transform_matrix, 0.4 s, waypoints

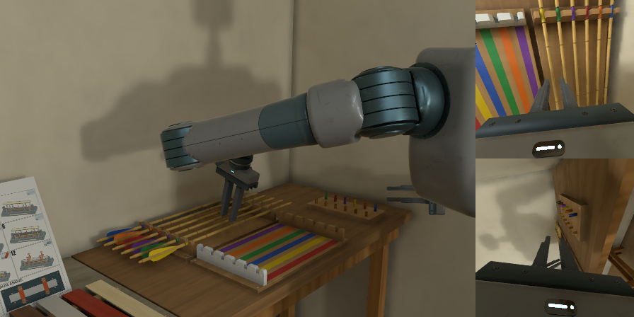R 615 -262 95, 74 66 -12, -31 17 -93, 24. L 685 287 75, 23 11 -97, 88 41 26, 26. Base. Camera -620 803 581, 90 -38 -23, -39 -92 0
right matrix: 0.599 -0.314 0.737 0.615 -0.726 0.175 0.665 -0.262 -0.338 -0.933 -0.124 0.095; gripper: 0.024
left matrix: -0.424 0.876 0.231 0.685 0.906 0.410 0.110 0.287 0.002 0.256 -0.967 0.075; gripper: 0.026
base: 0.000 0.000 0.000

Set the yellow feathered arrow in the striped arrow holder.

right matrix: 0.599 -0.314 0.737 0.614 -0.726 0.175 0.665 -0.262 -0.338 -0.933 -0.124 0.096
left matrix: -0.423 0.875 0.234 0.691 0.906 0.409 0.109 0.290 -0.001 0.258 -0.966 0.026
